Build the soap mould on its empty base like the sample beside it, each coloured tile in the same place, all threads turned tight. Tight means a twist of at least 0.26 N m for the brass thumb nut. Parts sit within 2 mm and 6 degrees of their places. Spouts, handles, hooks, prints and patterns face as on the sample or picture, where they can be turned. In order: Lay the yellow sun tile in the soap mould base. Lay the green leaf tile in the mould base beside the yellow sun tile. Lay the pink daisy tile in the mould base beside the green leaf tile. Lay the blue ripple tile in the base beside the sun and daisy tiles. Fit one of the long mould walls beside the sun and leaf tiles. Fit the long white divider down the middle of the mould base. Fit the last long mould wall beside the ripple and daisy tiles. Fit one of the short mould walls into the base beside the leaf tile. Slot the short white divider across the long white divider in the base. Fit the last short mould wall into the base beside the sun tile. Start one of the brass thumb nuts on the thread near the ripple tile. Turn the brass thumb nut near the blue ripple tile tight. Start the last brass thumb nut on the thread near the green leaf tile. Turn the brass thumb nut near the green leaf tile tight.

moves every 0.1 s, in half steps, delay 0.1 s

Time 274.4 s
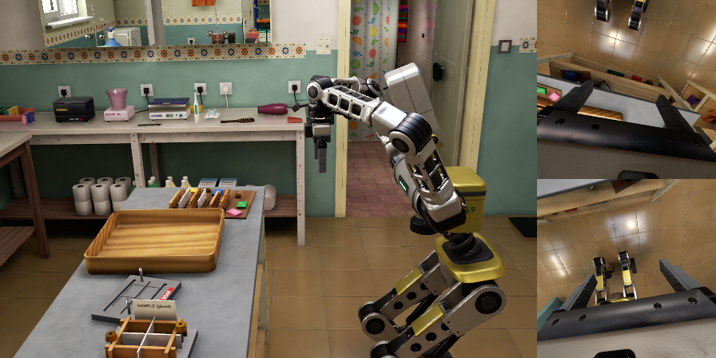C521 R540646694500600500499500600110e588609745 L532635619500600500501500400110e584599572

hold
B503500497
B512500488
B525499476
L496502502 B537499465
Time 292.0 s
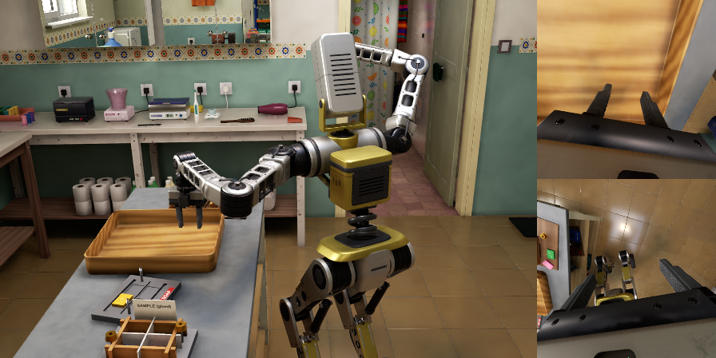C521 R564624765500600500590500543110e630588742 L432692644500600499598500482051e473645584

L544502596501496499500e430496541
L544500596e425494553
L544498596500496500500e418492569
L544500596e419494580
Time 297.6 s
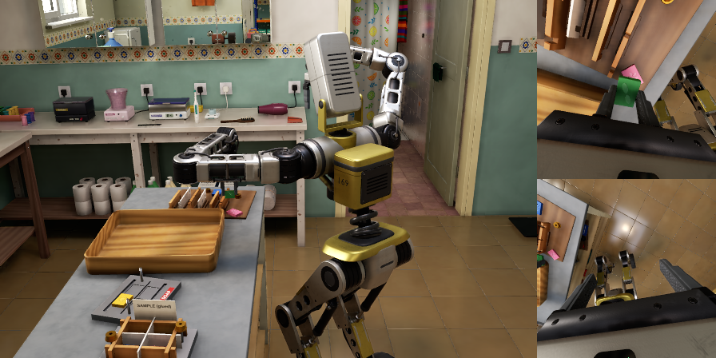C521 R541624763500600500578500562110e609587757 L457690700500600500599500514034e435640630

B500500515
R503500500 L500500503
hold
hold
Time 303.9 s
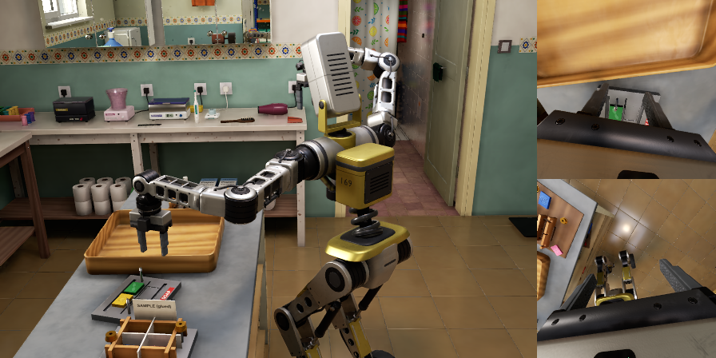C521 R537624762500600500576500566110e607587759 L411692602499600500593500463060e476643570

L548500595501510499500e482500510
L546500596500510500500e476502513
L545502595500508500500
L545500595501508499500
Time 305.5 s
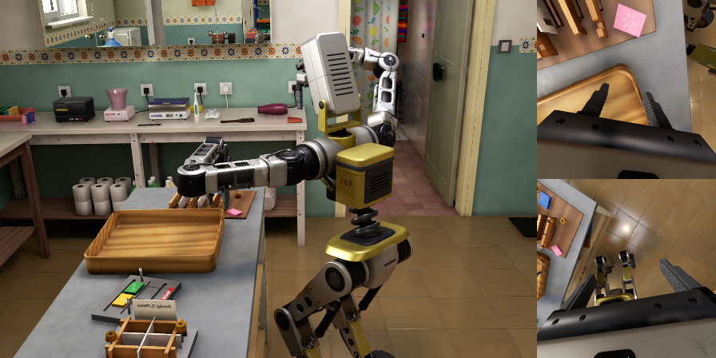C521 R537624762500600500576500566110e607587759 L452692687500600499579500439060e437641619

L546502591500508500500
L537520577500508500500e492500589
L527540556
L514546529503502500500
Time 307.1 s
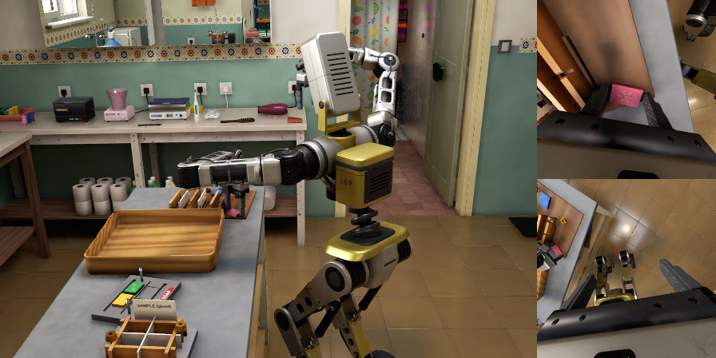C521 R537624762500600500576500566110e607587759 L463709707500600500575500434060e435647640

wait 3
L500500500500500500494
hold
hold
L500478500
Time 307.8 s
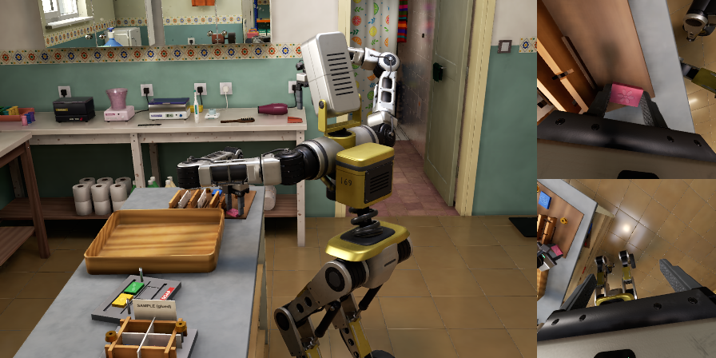C521 R537624762500600500576500566110e607587759 L463709707500600500575500433050e435647640

L498454496500498500500
L492432482500492500500
L486422465500484500500
L476438441500474500500
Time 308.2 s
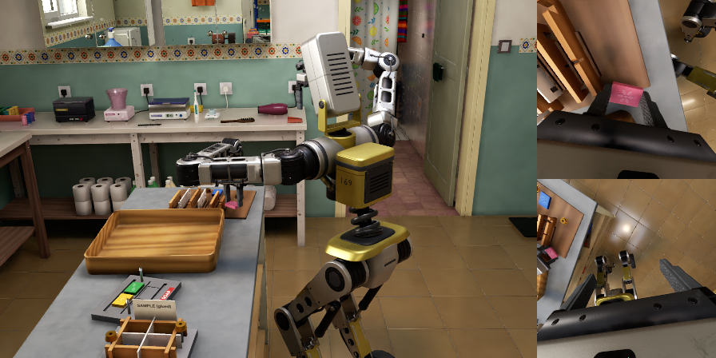C521 R537624762500600500576500566110e607587759 L461698704500600501577501437050e435644638

L468464423499466499500
L465484415499464499500
L465494415499464501500
L465500415499464501500
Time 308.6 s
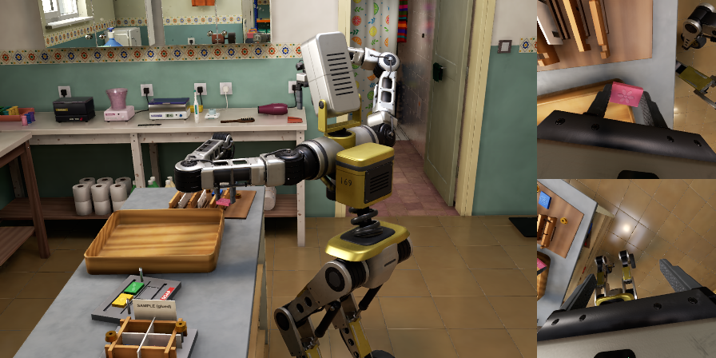C521 R537624762500600500576500566110e607587759 L455691688500600501590500457050e437641620

L465502415499464499500
L465502415499462499500
L465500415500462500500
L467500416500464500500
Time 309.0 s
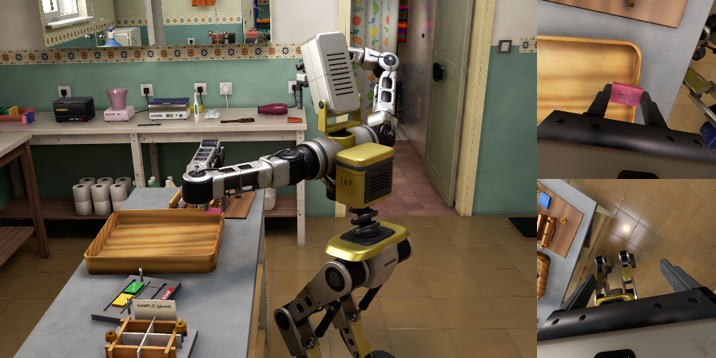C521 R537624762500600500576500566110e607587759 L447691669500600500599500485050e445641599

L467500416499464501500
L465500415497464500500e559508435
Re499504499 L465500415500464500500e561512442
L464500416500464500500e561508450
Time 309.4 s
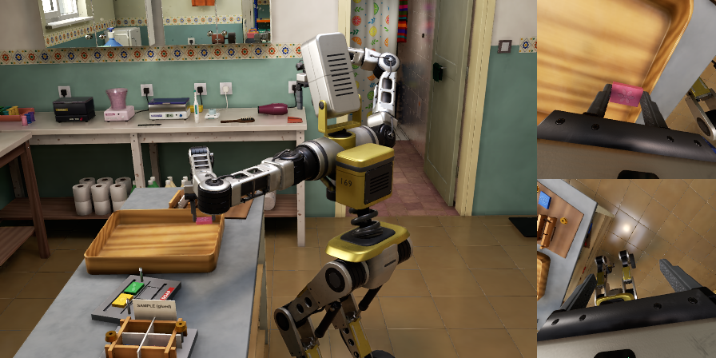C521 R537625762500600500576500566110e607588759 L440691650500600500599500512050e458642583

L465500415500464500500e557504460
L465500415497464500500e553508465
L465500415499462501500
L465500415500462500500
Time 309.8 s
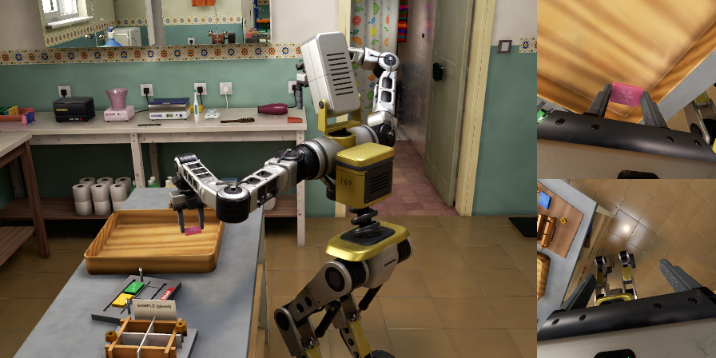C521 R537624762500600500576500566110e607587759 L432691632500600500592500539050e471644573

L465500415500464500500
L464500416499464501500
L464500416499464501500e524500489
L465500415500464500500e522504491
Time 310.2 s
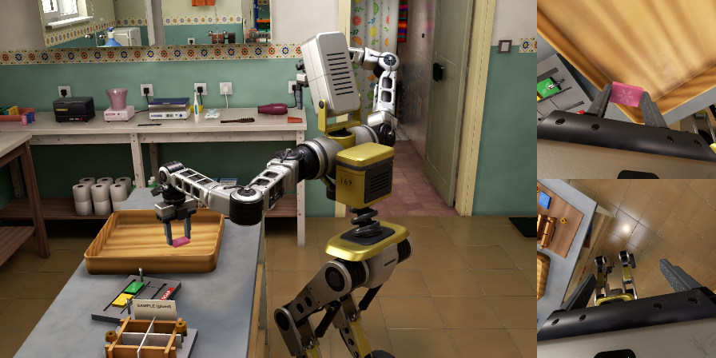C521 R537624762500600500576500566110e607587759 L425691613500600500578500563050e480644569

L465498415500464500500e513506495
L467500416499464501500
L467500416497462500500
L465500415497462500500
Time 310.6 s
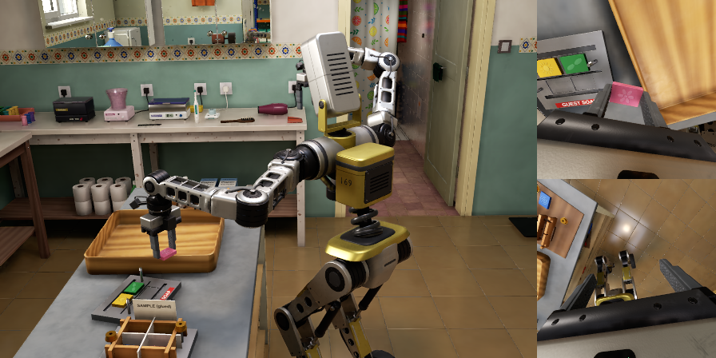C521 R537624762500600500576500566110e607587759 L417691595500600500558500582050e483644567

L464502416500464500500e494500503
L467510419500466500500e486506506
L471522429499470501500
L480540457499482501500
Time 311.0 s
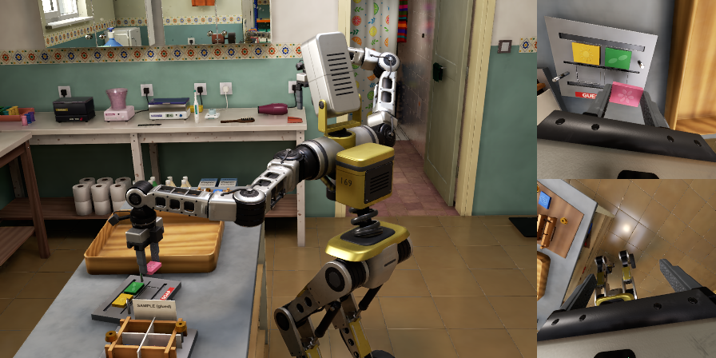C521 R537624762500600500576500566110e607587759 L409693575500600501531499595050e481644568

L492552482499492501500
L499544499
L501528501500500500500
L501512501
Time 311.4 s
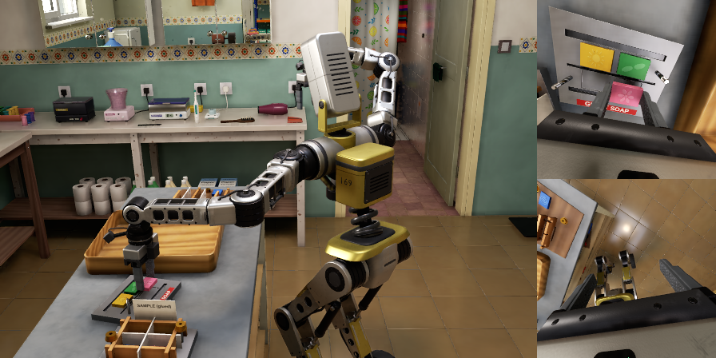C521 R537624762500600500576500566110e607587759 L408702573500600500528500596050e480645568

hold
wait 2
L500500500
L500506500
L501514501
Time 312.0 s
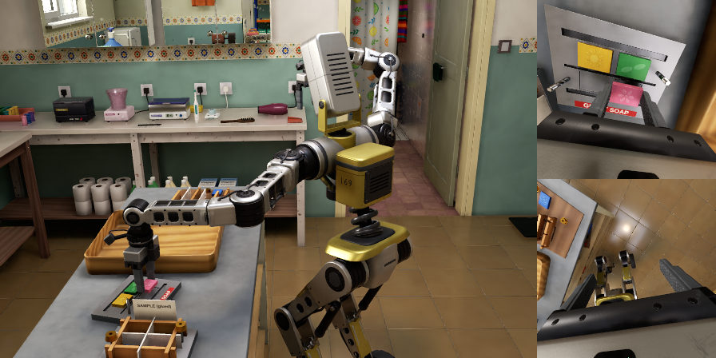C521 R537624762500600500576500566110e607587759 L408703573500600500528500596050e480645568

L501518501500502500500
L501518501
L500514500
L500506500
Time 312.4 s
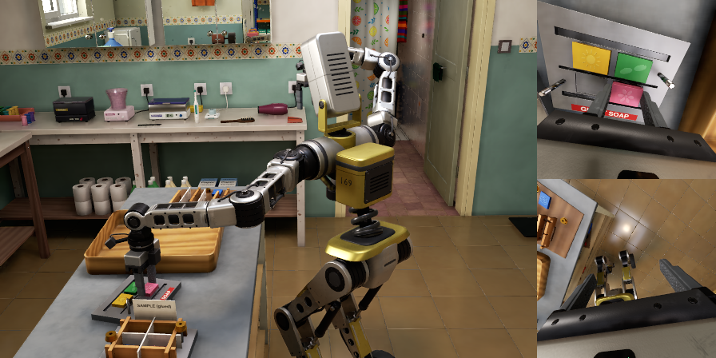C521 R537624762500600500576500566110e607587759 L409707573500600500529500596050e480645568

L500502500
hold
hold
L500502500500500500510
L500502500500500500503
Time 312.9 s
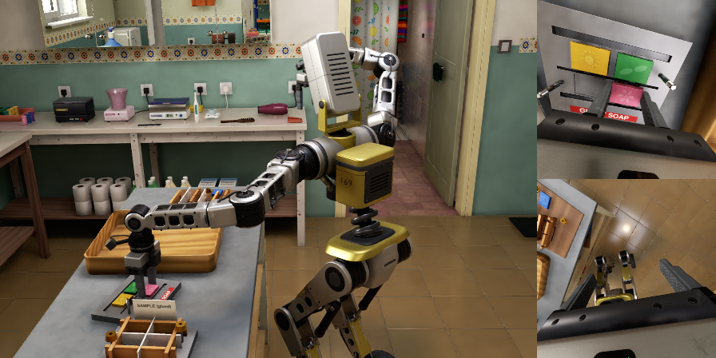C521 R537624762500600500576500566110e607587759 L409707573500600500529500596050e480645568

L500490500e500506500
L500468500
L502444510500502500495
L505426530500506500500
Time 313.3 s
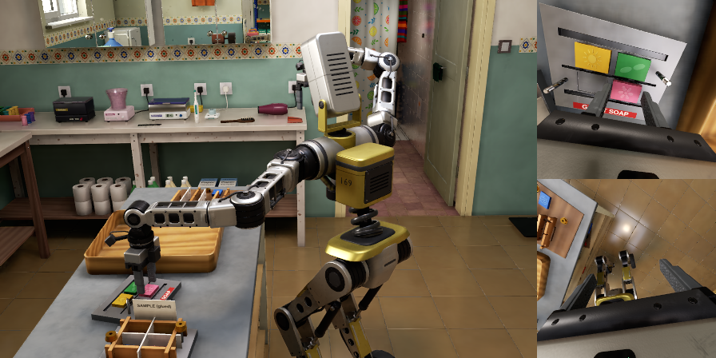C521 R537624762500600500576500566110e607587759 L409702573500600500529500596048e481646568

L510436559500512500500
L516468587500520500500e496500502
L518492603501524499500e490506505
L518498608501524499500e480506509
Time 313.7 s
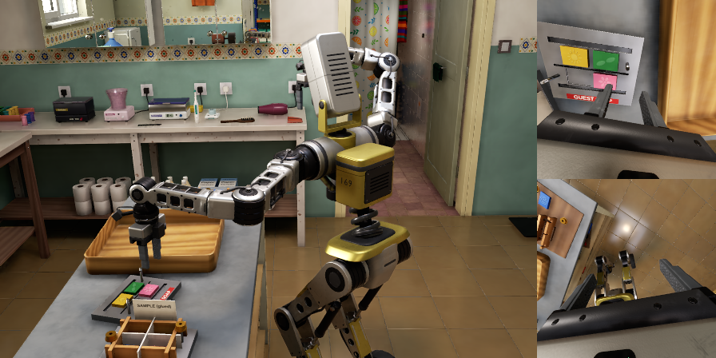C521 R537624762500600500576500566110e607588759 L412692591500600500542500591048e480644568

L520500610500524500500
L520502610500524500500
L520502607501524499500
L518500608501526499500
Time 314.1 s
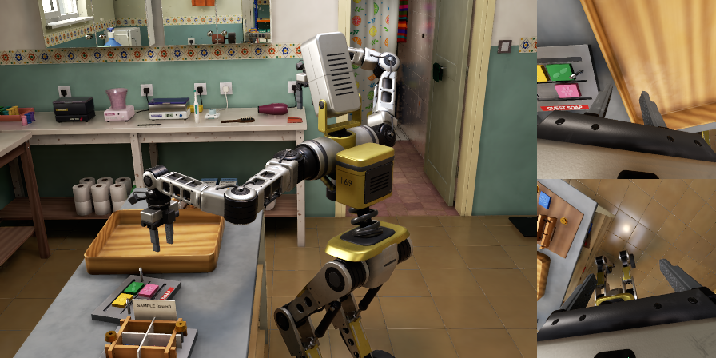C521 R537624762500600500576500566110e607587759 L416692612500600500556500583048e476644570

L518500608500526500500
L518500608500524500500
L518500608501524499500
L518500608501524499500
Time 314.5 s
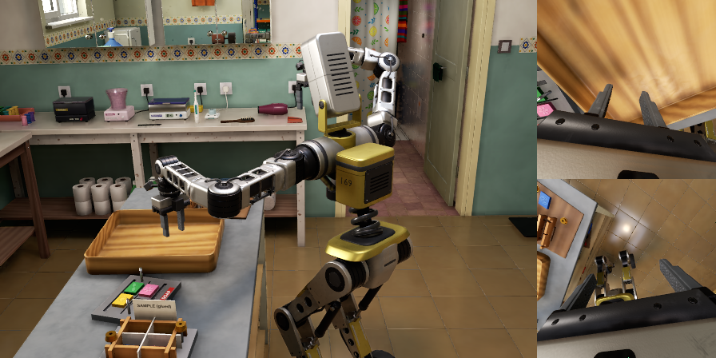C521 R537624762500600500576500566110e607587759 L420692638500600499572500569048e462642580

L520500607501524501500
L520500607501524501500
L518500608500524500500
L518500608500524500500
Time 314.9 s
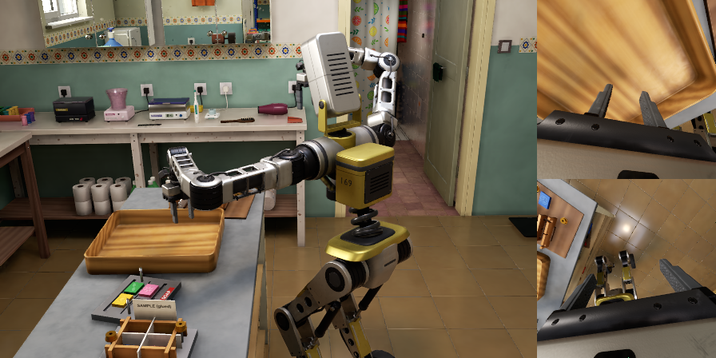C521 R537624762500600500576500566110e607587759 L424692659500600500582500557048e452642590

Re501500499 L520500607501524499500e450494585
L520500607501524499500e457490589
L518498608501524501500
L518500608500524500500
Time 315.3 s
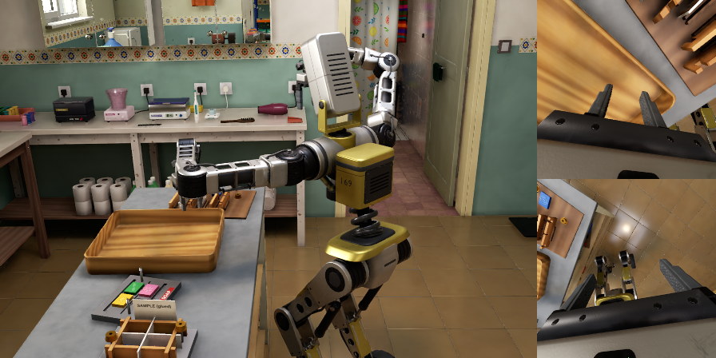C521 R537624762500600500576500566110e607587759 L428692682500600500591500541048e441641609

L518500608500524500500
L520500607501526501500
L520500607503526500500
L520500607501524499500
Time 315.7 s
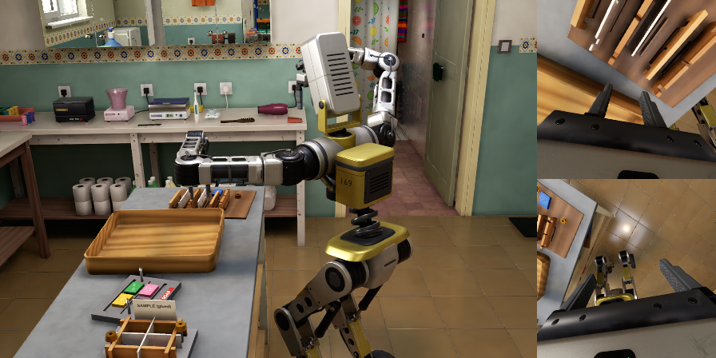C521 R537624762500600500576500566110e607587759 L432692706500600499597500523048e435640631

L520500610500524500500
L520500610501524501500
L518500608501524501500
L517500607501524501500
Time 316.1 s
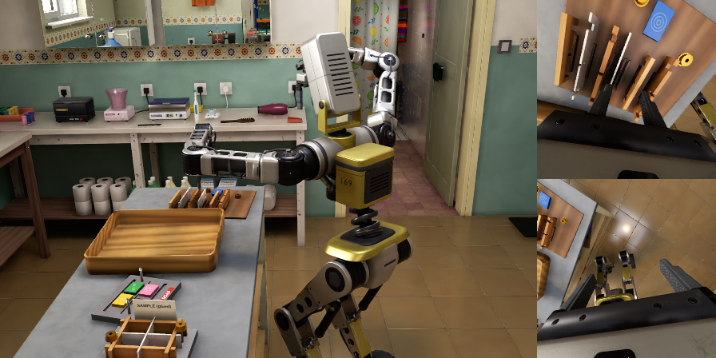C521 R537624762500600500576500566110e607587759 L437692730500600499600500505048e437640655

L517510601501522501500
L515528589501520501500
L510542562501516501500
L504548531
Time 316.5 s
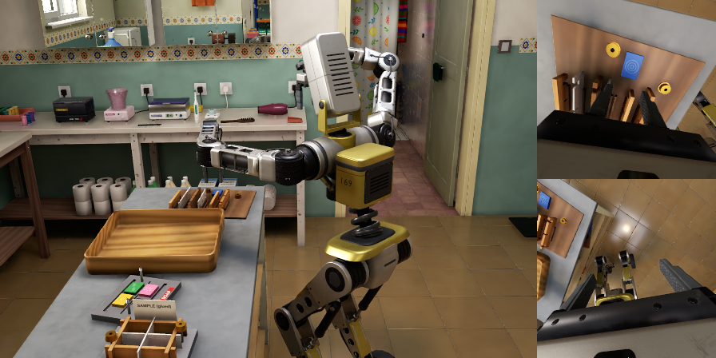C521 R537624762500600500576500566110e607587759 L441697751500600499599500488048e449642680

L497536509
L497516500
L500504500
hold
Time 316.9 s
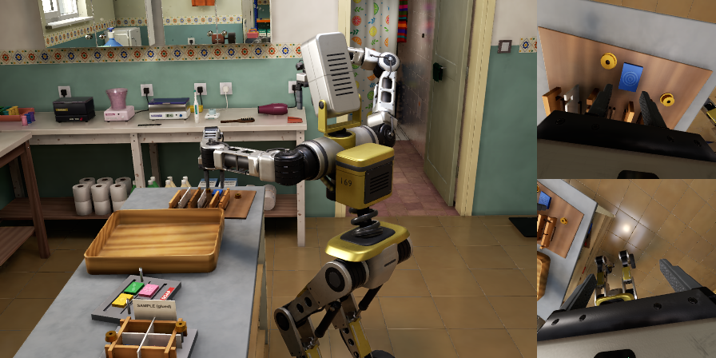C521 R537624762500600500576500566110e607587759 L441702752500600500599500487048e450645681

hold
L501514501
L503530503
L503534500
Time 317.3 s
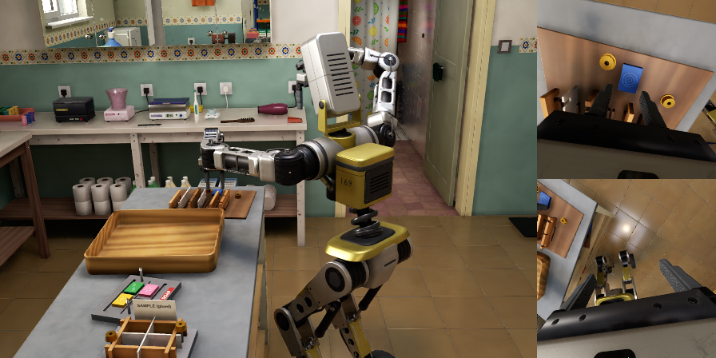C521 R537624762500600500576500566110e607587759 L441704753500600500599500487048e450645681

L500530500
L500518500
hold
hold
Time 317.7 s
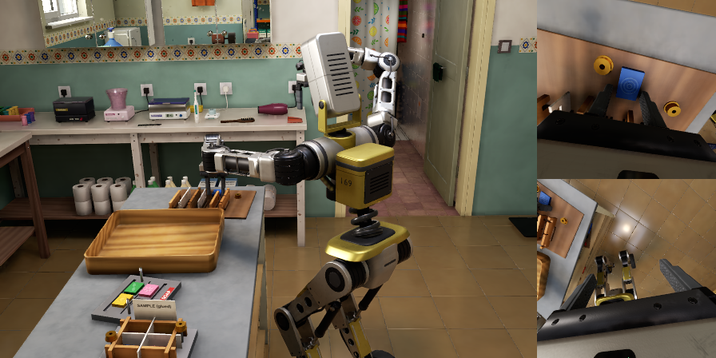C521 R537624762500600500576500566110e607587759 L441709753500600500599500487048e450648681

L500500500500500500481
hold
hold
hold
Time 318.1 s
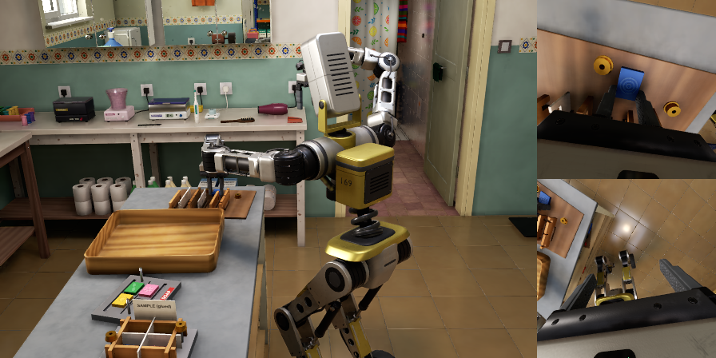C521 R537624762500600500576500566110e607587759 L441709753500600500599500487034e450648681

hold
L500500500500500500494
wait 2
L500478500
L498454496
L497430480
L493422461499502499500
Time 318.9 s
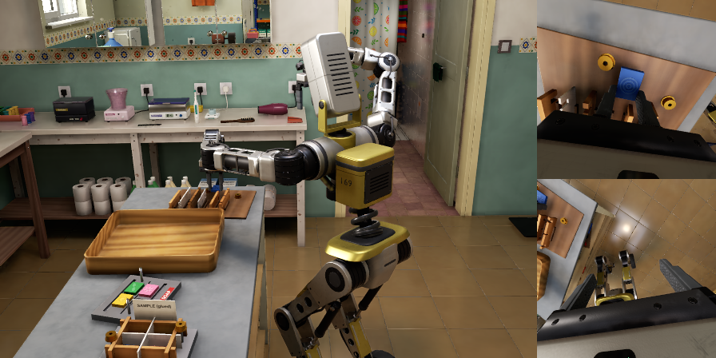C521 R537624762500600500576500566110e607587759 L441700751499600500599501487034e448644679

L487438432e462464436
L482464411500502500500
L480484399500502500500
L480494393
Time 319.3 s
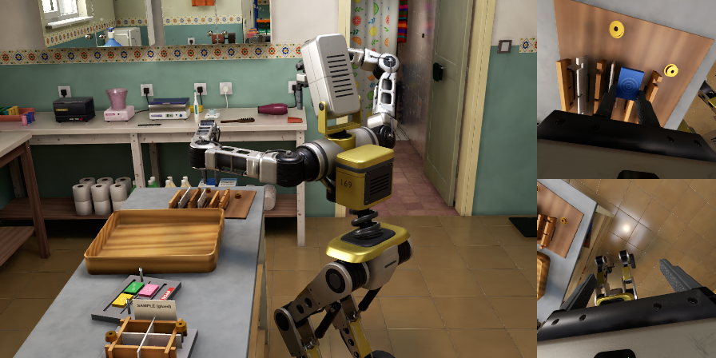C521 R537624762500600500575500566110e607588758 L437691734499600501599501485034e439639661

L480502393499502499500
L480502393499504499500
L480502393
L480502393499502499500
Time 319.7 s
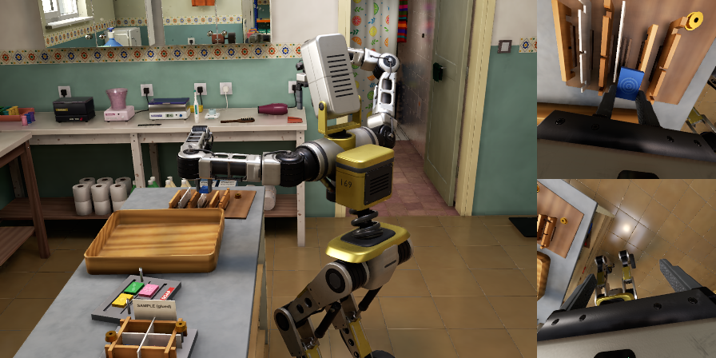C521 R537624762500600500576500566110e607588758 L434691713499600500599501484034e436639644

L480502393499502499500
L480500396499502499500
L480500396500502500500e521500402
L479500394500502500500e530496404
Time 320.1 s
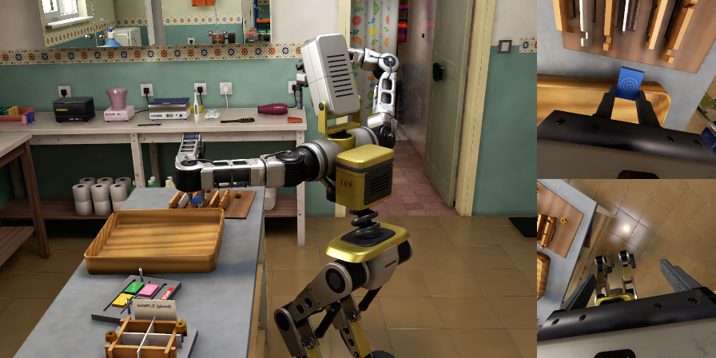C521 R537624762500600500575500566110e607588758 L429691690500600500598500482034e437641621

L479500394
L482500394499502499500
L482500394497504500500
L480500396
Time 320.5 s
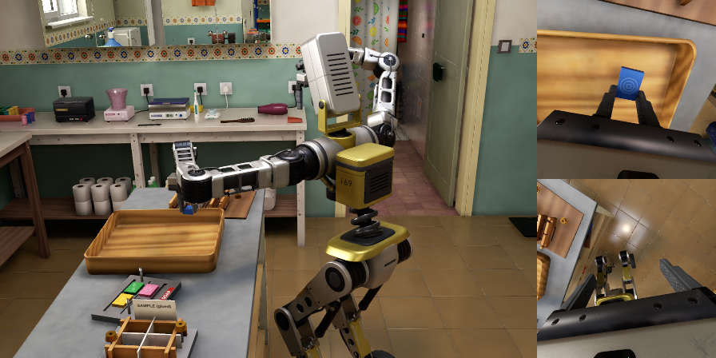C521 R537624762500600500576500565110e607587759 L425691667500600500598500481034e445641600

L480500396500502500500
L479500394500502500500
L479500394500502500500
L480500396500502500500
